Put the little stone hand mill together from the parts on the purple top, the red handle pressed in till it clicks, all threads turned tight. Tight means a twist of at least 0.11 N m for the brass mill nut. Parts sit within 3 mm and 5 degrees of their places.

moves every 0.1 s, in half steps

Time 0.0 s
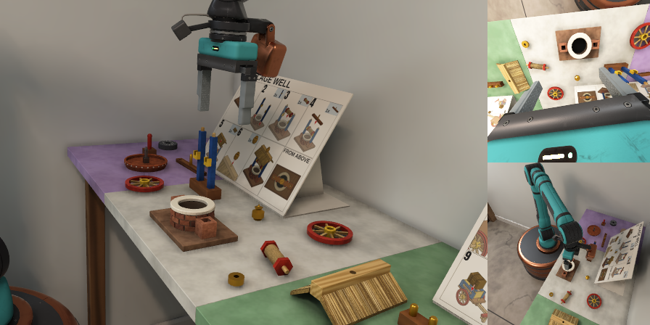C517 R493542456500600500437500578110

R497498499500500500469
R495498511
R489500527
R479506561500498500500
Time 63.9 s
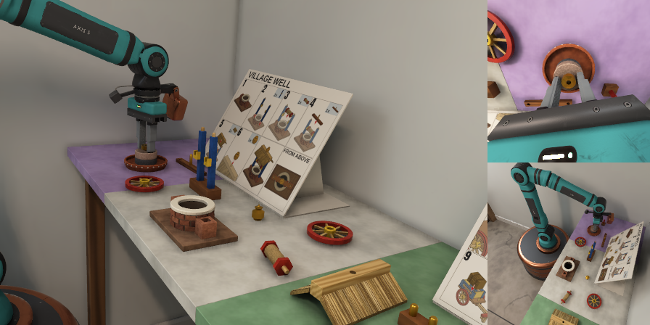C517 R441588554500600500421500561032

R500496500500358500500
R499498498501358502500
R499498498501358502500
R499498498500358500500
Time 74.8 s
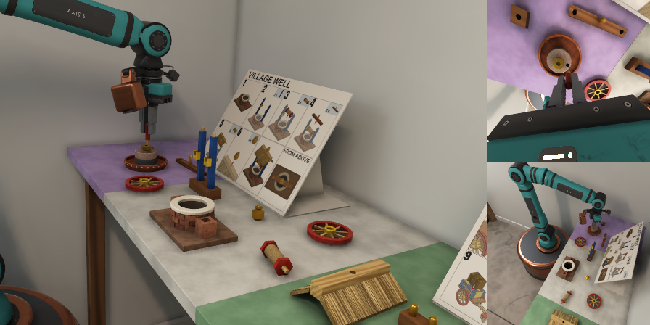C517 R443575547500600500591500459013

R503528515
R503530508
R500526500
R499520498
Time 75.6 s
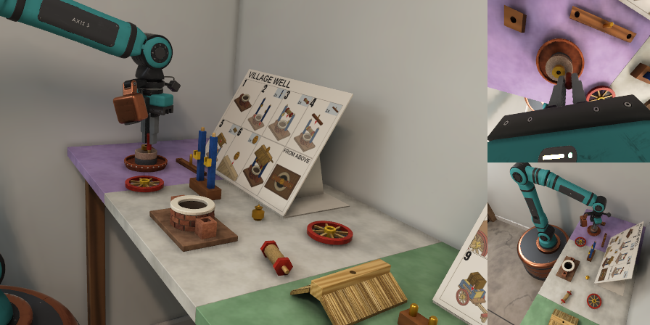C517 R444582549500600500591500459013

hold
R499508498
R499516498
R499520498
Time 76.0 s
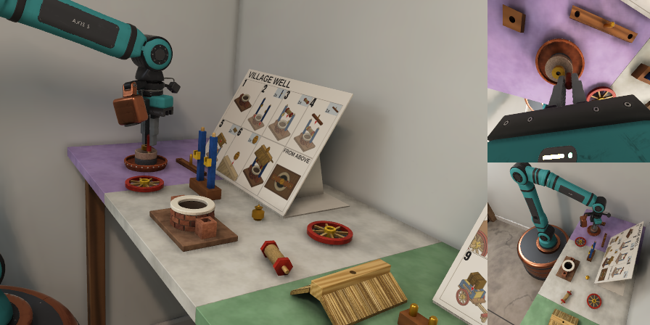C517 R444583549500600500591500459013

R499520498
hold
R499512498
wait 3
R499502498
R499496498
R499494498
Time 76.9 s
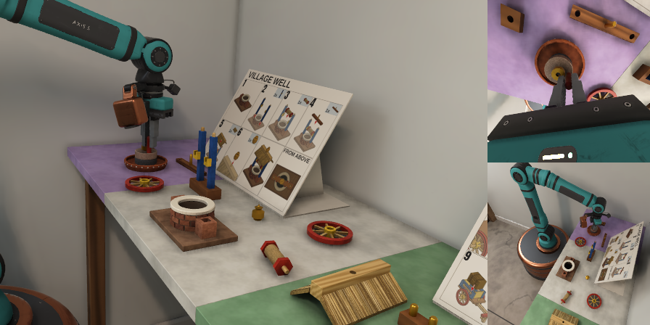C517 R444584549500600500591500459013

hold
hold
hold
hold
R497498499
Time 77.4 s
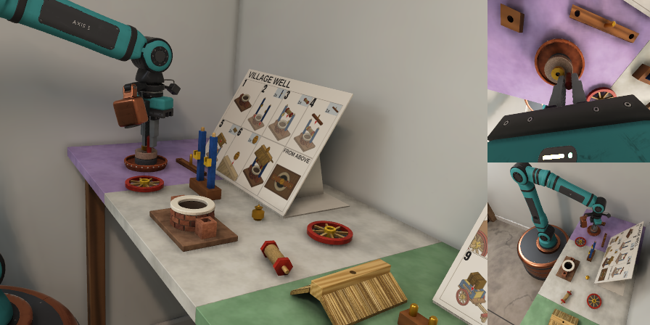C517 R444584549500600500591500459013

R497502499
hold
R500502500
R500502500
R500502500500500500517
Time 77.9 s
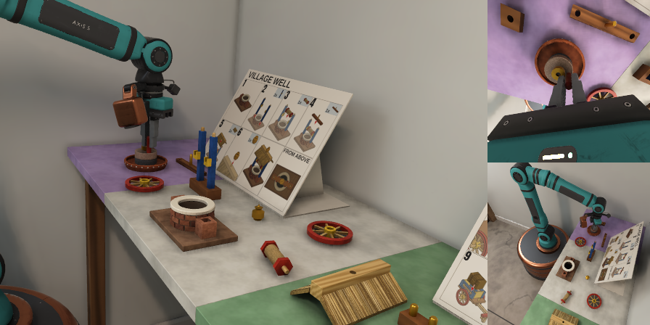C517 R444584549500600500591500459013

hold
hold
hold
R499494498500500500530
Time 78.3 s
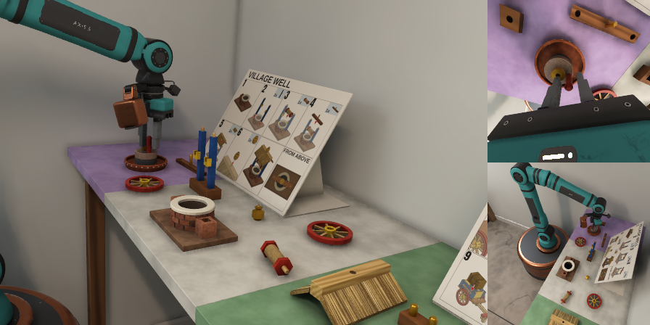C517 R444584549500600500591500459030

R499480498
R497460499
R497430507
R494406516
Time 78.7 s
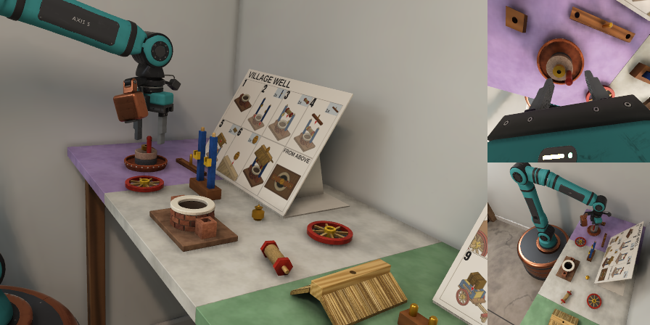C517 R444579550500600500591500459060

R493406532
R491422540
R493450539
R493468529
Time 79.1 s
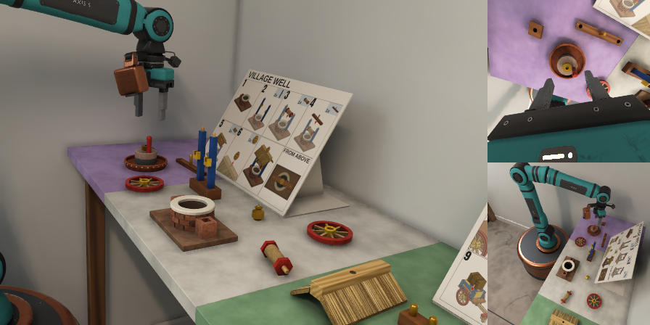C517 R443566555500600499591500459060

R495482518
hold
R499494503
hold
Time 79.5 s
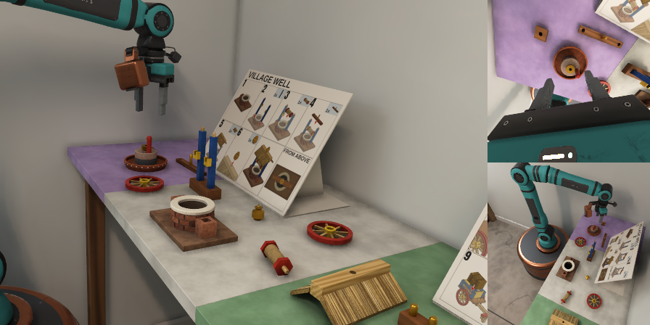C517 R443563558500600499591500459060

hold
hold
hold
hold
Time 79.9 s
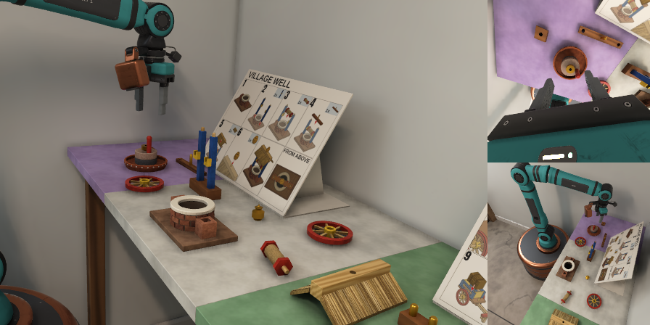C517 R443563558500600500591500459060

hold
hold
hold
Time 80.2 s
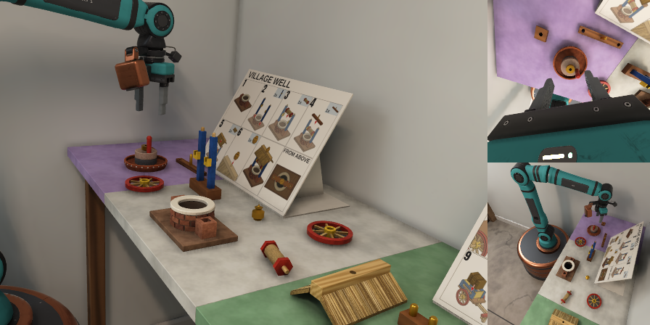C517 R443563558500600500591500459060

hold
hold
hold
R497498499
hold
hold
hold
R499498498
done
